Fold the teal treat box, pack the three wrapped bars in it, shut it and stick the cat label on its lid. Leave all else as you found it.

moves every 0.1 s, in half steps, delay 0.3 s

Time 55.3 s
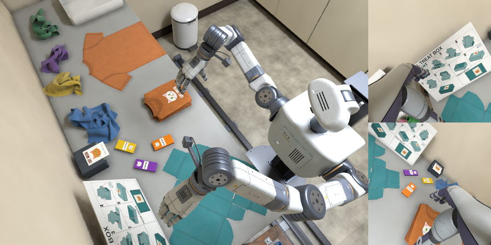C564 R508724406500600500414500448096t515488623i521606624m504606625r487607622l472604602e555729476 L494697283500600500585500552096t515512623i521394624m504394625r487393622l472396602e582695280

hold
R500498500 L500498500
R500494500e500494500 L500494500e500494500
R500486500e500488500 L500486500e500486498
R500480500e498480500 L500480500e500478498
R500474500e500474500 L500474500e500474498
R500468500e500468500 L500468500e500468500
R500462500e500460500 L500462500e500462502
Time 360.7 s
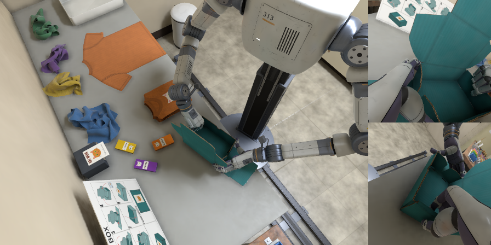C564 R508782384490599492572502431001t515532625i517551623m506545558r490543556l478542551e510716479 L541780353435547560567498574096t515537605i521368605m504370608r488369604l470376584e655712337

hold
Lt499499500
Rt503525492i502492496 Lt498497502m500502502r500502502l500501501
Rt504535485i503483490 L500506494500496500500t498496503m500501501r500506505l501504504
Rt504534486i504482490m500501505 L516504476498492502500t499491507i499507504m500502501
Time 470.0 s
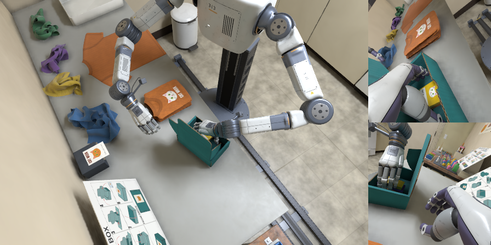C564 R463763379537592491549472418030t515524625i521569625m504569625r487570622l472572609e432722483 L523785374492599491575500434096t515512623i521394624m504394625r488393622l472396602e621718367

hold
L502522498
Li501500500m500498502
R502504496500502500500
R522510488502508496500 L502524498
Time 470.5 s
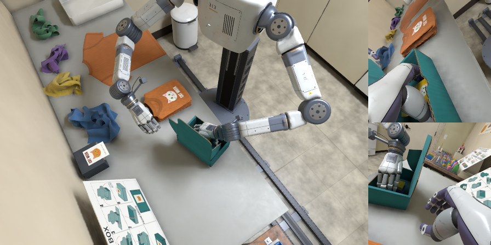C564 R463762380537592490550472418030t515524625i521569625m504569625r487570622l472572609e432722483 L522788374490599491575502434096t514513623i521394624m504395624r488393622l472396602e621719368

R544516483504516494500 L502528498
R554518487504518494500
R554516497502516498500e498502510 Lt501498501m499497502
R550510513498514502500e488494524 Lm499496502
R550506529494512508500e485494536
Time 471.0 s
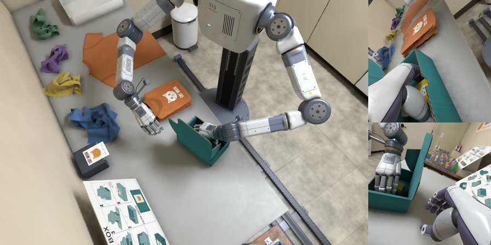C564 R470764378539592489542472414030t515524625i521569625m504569625r487570622l472572609e433724483 L522788374489599492575503434096t515513623i521395624m504395625r488393622l472396602e621720368

R549504537490512512500
R554502533486512516500 Lt501497501m499495501
R562498519482512518500
R566494505480512518500i501499500
R560492485480512518500 Lm498494501
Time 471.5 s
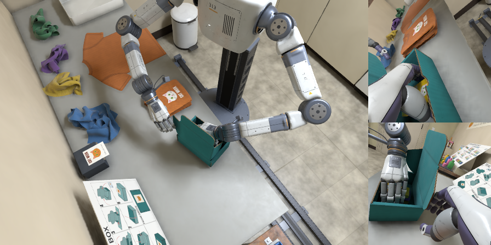C564 R483766384530593479533469411031t515524625i520570625m504569625r487570622l472572609e431724492 L522788374489599492575503433096t515513623i521394624m505395625r488393622l472396602e621719368

R555490467482514520500
R547490453486514518500
R535496445490512514500m500503500 Lt501496501m498493500
R513502438494510510500m500503500
R493506436498508506500m500501500r500503500
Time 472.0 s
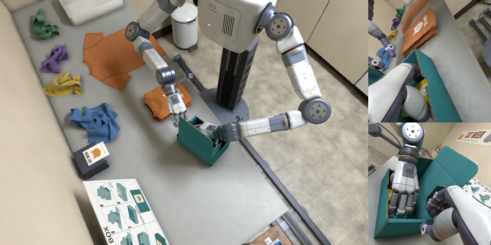C564 R499763382511591460528458413029t515524624i521569625m504567625r487570622l472572609e444740490 L522788374488599492575503433096t515513623i521394624m504395626r488393622l472396602e621719368

R479506442 Lt502497501m499493500
R473508454l500502500
R478508470l499504500
R488504488
R506500522l498504500 Lt502497501
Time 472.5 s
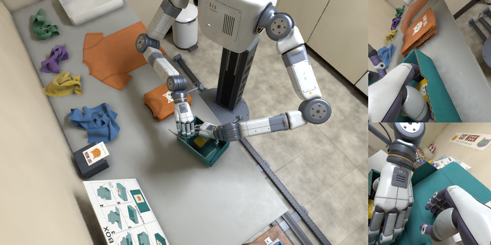C564 R500763367502590455525456413030t515524624i521569625m504570625r488569621l474569609e451742480 L523788374489599491575502434096t515512623i521394624m504394625r488393622l472396602e621719368

R517494554r499503501
R513490572l498502501
R499484576t500497500i500503500m500503500r500503500l499503501 Lt502496501
R489474572l500501500
R487462566i500503500 Lm499493500
